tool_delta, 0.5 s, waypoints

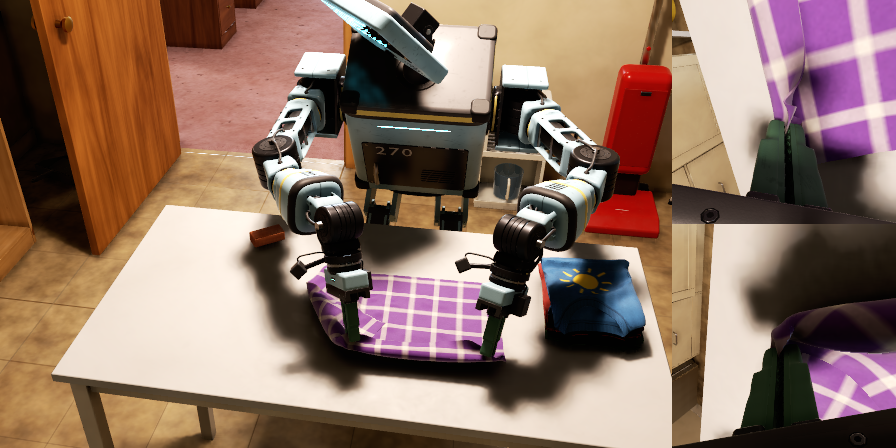R 20 932 1006, 11 88 -47, -33 47 82, 3. L 262 931 964, -24 88 -41, 56 47 68, 2. Base. Camera 1813, -1 56 83, 100 1 0

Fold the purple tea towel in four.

R501500500500500500533 L500500500500500500534 B500500500
